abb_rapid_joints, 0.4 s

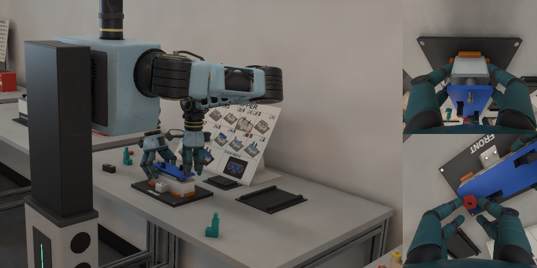R joints 85 17 -108 109 -101 74 -147, 350 -1 917, 0 -1 -100, 49 87 0, 23, tips 18 -19 132, 19 20 132, -19 20 131, -19 -18 131. L joints 70 62 -107 125 -111 49 66, 333 142 868, 1 -34 -94, 100 1 0, 52, tips 19 34 131, 19 -34 131, -19 -34 131, -19 34 131. Torso joints 771. Base. Camera -663 -1141 1422, 66 71 -25, 74 -67 4
T_ROB_R: MoveAbsJ [84.8,17.3,-107.6,108.6,-101.4,73.8,-146.9], vmax, fine, tool0;
T_ROB_R: g_MoveTo 22.7;
T_ROB_R: Set_thumb [18.2,-19.3,131.6];
T_ROB_R: Set_index [18.6,19.6,131.5];
T_ROB_R: Set_middle [-18.6,20.0,131.2];
T_ROB_R: Set_ring [-18.6,-18.0,131.0];
T_ROB_L: MoveAbsJ [70.3,62.4,-107.4,124.7,-110.7,49.4,65.7], vmax, fine, tool0;
T_ROB_L: g_MoveTo 51.7;
T_ROB_L: Set_thumb [18.8,34.1,131.2];
T_ROB_L: Set_index [18.6,-33.7,130.9];
T_ROB_L: Set_middle [-18.6,-33.8,130.7];
T_ROB_L: Set_ring [-18.6,34.2,131.1];
Set_torso [770.7];
Set_base [0.0,0.0,0.0];

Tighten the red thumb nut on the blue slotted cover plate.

T_ROB_R: MoveAbsJ [82.9,19.5,-106.3,111.2,-103.7,75.3,-116.0], vmax, fine, tool0;
T_ROB_R: g_MoveTo 4.6;
T_ROB_R: Set_thumb [18.2,3.4,121.3];
T_ROB_R: Set_index [18.6,-13.0,114.0];
T_ROB_R: Set_middle [-18.6,-11.5,114.6];
T_ROB_R: Set_ring [-18.6,12.9,114.4];
T_ROB_L: MoveAbsJ [70.4,62.4,-107.3,124.6,-110.3,49.4,65.5], vmax, fine, tool0;
T_ROB_L: g_MoveTo 36.4;
T_ROB_L: Set_thumb [19.0,15.1,127.3];
T_ROB_L: Set_index [17.6,-2.8,120.9];
T_ROB_L: Set_middle [-19.6,-3.0,120.8];
T_ROB_L: Set_ring [-19.6,5.9,123.9];
Set_base [-0.2,0.1,0.0];
